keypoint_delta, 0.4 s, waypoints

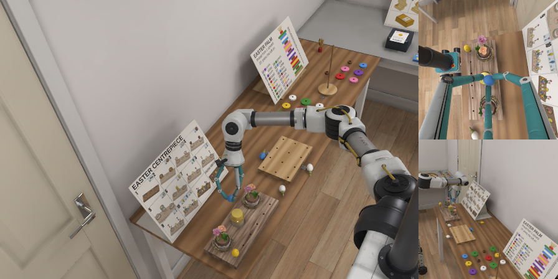R -40 1232 916, -11 91 -39, -35 33 88, 23, tips 0 -18 198, 16 8 199, -15 9 199. Base. Camera 1388, -7 70 71, 100 10 0

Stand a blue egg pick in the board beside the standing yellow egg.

R524545441496441438514452402t500507498i490495496m510495497 B500500500
